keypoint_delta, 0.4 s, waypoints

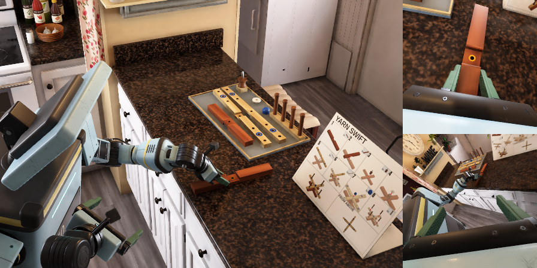R -185 799 795, 29 40 87, 80 39 -45, 110. L 89 1187 1388, 63 73 27, 38 2 -92, 40. Base. Camera 1209, 0 58 82, 100 -1 0

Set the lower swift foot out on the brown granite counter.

R500500500 L500500500506500485494500515 B500500500
